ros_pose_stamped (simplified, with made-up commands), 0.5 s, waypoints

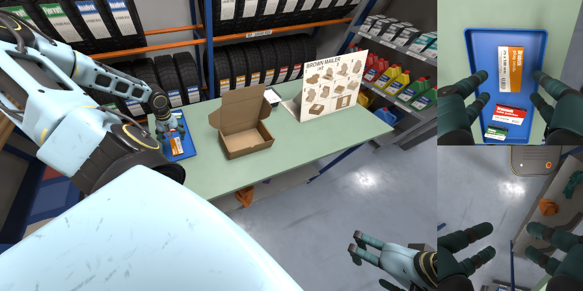R 340 -228 1029, 1 1 -100, -1 100 1, 39, tips 19 -28 112, 19 27 112, -19 27 112, -19 -28 112. L 240 495 963, 0 0 -100, -92 39 0, 61, tips 19 39 132, 19 -38 131, -19 -39 131, -19 39 131. Base. Head 46 55. Camera 102 52 1490, 40 41 -82, 72 -70 0
right_pose: {position: {x: 0.3404, y: -0.2278, z: 1.0286}, orientation: {x: -0.005, y: 1.000, z: 0.003, w: 0.004}}
right_gripper: {position: 0.0388}
right_thumb: {thumb_x: 0.0186, thumb_y: -0.0278, thumb_z: 0.1120}
right_index: {index_x: 0.0186, index_y: 0.0273, index_z: 0.1120}
right_middle: {middle_x: -0.0186, middle_y: 0.0274, middle_z: 0.1117}
right_ring: {ring_x: -0.0186, ring_y: -0.0275, ring_z: 0.1118}
left_pose: {position: {x: 0.2402, y: 0.4949, z: 0.9633}, orientation: {x: -0.552, y: 0.834, z: -0.001, w: 0.001}}
left_gripper: {position: 0.0610}
left_thumb: {thumb_x: 0.0186, thumb_y: 0.0388, thumb_z: 0.1315}
left_index: {index_x: 0.0186, index_y: -0.0384, index_z: 0.1314}
left_middle: {middle_x: -0.0186, middle_y: -0.0387, middle_z: 0.1313}
left_ring: {ring_x: -0.0186, ring_y: 0.0388, ring_z: 0.1313}
base: {forward: 0.0000, left: 0.0000, turn_left: 0.000}
head: {pan: 0.798, tilt: 0.959}

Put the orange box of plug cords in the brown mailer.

right_pose: {position: {x: 0.3409, y: -0.2275, z: 1.0285}, orientation: {x: -0.001, y: 1.000, z: 0.002, w: 0.010}}
right_thumb: {thumb_x: 0.0186, thumb_y: -0.0278, thumb_z: 0.1121}
right_index: {index_x: 0.0186, index_y: 0.0272, index_z: 0.1121}
right_middle: {middle_x: -0.0186, middle_y: 0.0281, middle_z: 0.1114}
right_ring: {ring_x: -0.0186, ring_y: -0.0284, ring_z: 0.1117}
left_pose: {position: {x: 0.2385, y: 0.4967, z: 0.8978}, orientation: {x: -0.547, y: 0.837, z: -0.001, w: 0.001}}
left_gripper: {position: 0.0611}
left_thumb: {thumb_x: 0.0186, thumb_y: 0.0391, thumb_z: 0.1317}
left_index: {index_x: 0.0186, index_y: -0.0388, index_z: 0.1314}
left_middle: {middle_x: -0.0186, middle_y: -0.0386, middle_z: 0.1313}
left_ring: {ring_x: -0.0186, ring_y: 0.0386, ring_z: 0.1314}
base: {forward: 0.0000, left: 0.0003, turn_left: 0.000}
